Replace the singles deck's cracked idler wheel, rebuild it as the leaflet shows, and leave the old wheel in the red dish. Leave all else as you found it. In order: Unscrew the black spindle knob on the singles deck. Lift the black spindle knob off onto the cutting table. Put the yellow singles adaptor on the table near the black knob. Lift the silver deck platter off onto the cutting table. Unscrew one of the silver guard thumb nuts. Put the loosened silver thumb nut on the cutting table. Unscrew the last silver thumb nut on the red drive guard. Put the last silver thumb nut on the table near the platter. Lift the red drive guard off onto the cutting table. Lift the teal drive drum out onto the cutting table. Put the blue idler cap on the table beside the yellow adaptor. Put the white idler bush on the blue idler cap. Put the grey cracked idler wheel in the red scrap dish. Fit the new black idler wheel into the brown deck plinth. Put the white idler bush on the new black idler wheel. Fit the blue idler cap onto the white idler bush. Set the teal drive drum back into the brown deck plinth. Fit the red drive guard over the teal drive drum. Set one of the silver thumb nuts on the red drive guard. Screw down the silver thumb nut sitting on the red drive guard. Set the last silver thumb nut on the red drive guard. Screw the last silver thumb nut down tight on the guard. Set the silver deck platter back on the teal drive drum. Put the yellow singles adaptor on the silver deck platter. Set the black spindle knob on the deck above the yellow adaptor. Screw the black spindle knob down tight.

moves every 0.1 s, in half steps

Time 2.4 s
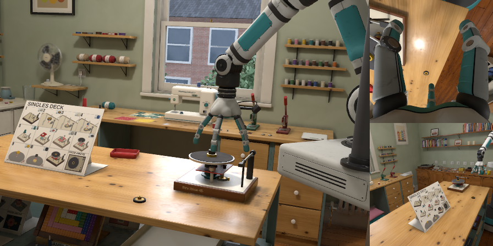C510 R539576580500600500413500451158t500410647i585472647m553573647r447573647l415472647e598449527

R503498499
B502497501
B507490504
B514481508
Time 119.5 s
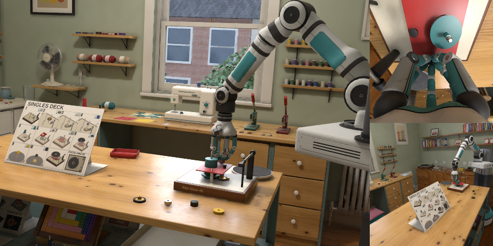C510 R546608659500600500468500595013t500486646i514495647m508512647r492512646l486494647e599470616

R503504499500390500500
R504504498500390500500i500502500
R506504499500392500500
R504504501500392500500l501503499
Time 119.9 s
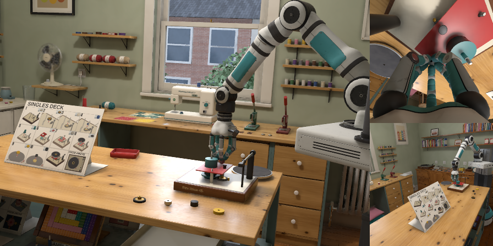C510 R546608659500600500410500543013t500486646i514494647m508512647r492512647l486495647e599470616

R504504501500390500500i500503499
R504504498500390500500l500503500
R506504499500390500500i498502499
R506504499501390498500m502499500l501501500
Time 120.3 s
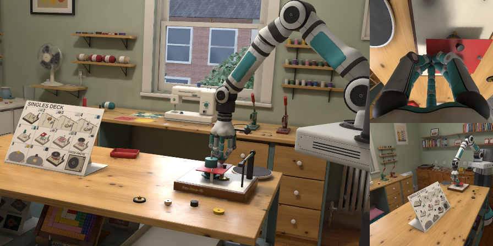C510 R546608659500600500406500465013t500486646i515496647m508512647r492512647l486497647e599470616

R506504499501392498500
R504504501500392500500i497500499
R504504501500390500500l501499499
R504504501500390500500m502498500
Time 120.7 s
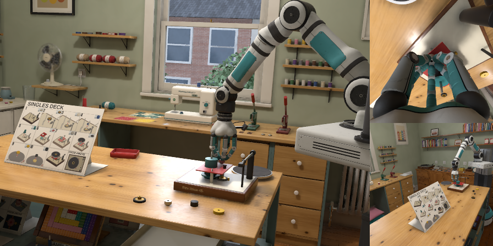C510 R546608659500600500451500413014t500486646i515497647m509513647r492512647l486498647e599470616

R504504501500392500500i496499499
R504504501500392500500l501498500
R504504501502390501500m502497500
R503498499502410501500i496498499
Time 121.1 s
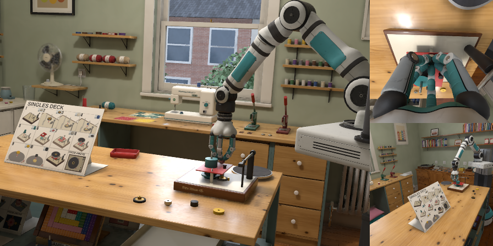C510 R546608659500600500528500404014t500486646i515497647m509512647r491512647l485497646e599470616

R503490499500452500500m502498500l502498500
R503484499500506500500m500499500
R503486499500560500500m499501500l501500500
R504494498500594500500i501500500m498502500l500501500
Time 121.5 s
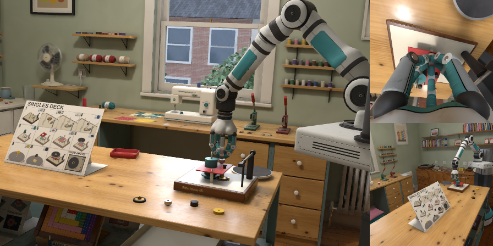C510 R546606659500600500539500408013t500486646i512495646m510510647r492512647l487495647e600469615

R503498499502606501500i502501500l499501500
R503498499502608501500
R502498501500608500500
R502498501499608502500
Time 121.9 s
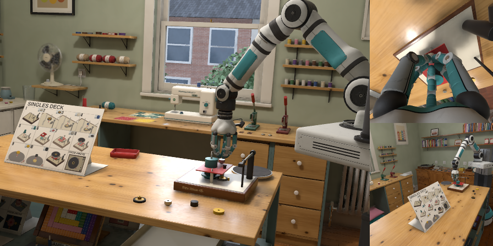C510 R546606659500600500461501408013t500486646i514496646m509512647r492512647l486496647e600468615

R503498499500608500500
R503498499500608500500
R503498499500608500500
R504498501500608500500
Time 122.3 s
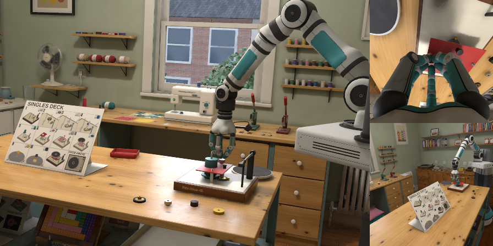C510 R546606659500600500407500464013t500486646i514496646m509512647r492512647l486496647e600469615

R503498499500608500500
R503498499500608500500
R503498499500608500500
R503498499500608500500
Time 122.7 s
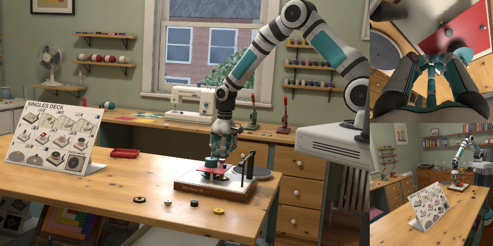C510 R546606659501600500405501533013t500486646i514496646m509512647r492512647l486496647e600469615

R503498499500606500500
R503498499502606501500
R503498499502608501500
R503498499499608502500
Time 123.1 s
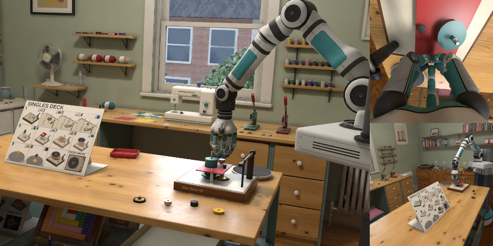C510 R546606659501600500467500594013t500486646i514496646m509512647r492512647l486496647e600468615

R503498499499608502500
R504498501500608500500
R503498499500608500500
R502498501500608500500
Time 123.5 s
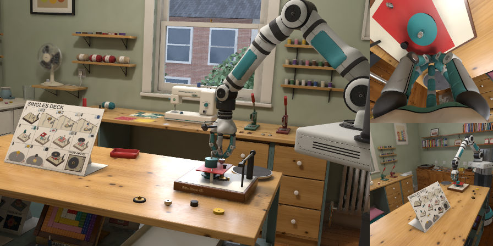C510 R546606659500600500545500589013t500486646i514496646m509512647r492512647l486496647e600468615

R503498499500608500500
R503498499500606500500
R503498499502606501500
R503498499502608501500
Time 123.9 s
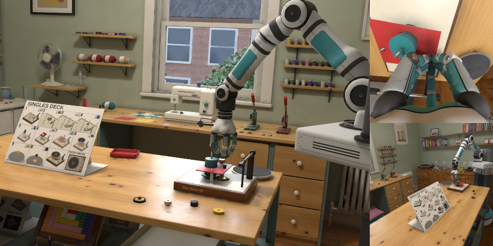C510 R546606659500600499592500540013t500486646i514496646m509512647r492512647l486496647e600468615

R503498499500608500500
R503498499500604500500
R503498499500572500500
R503498499500530500500
